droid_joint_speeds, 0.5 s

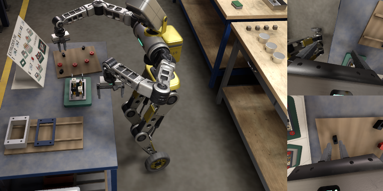R joints 90 53 -97 70 -87 83 -83, 524 -387 69, 0 0 -100, -99 -16 0, 24. L joints 113 63 -100 122 104 -93 136, 360 242 181, 0 0 -100, 98 -21 0, 110. Torso joints 411. Base. Camera 646 1340 1320, -28 -65 -71, -94 34 6

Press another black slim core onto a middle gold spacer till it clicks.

[-0.11, -0.02, -0.01, -0.04, -0.02, -0.12, -0.01, 0.72, 0.00, 0.00, 0.00, 0.00, 0.00, 0.00, 0.00, 0.00, 0.000, 0.000, 0.000, 0.000]
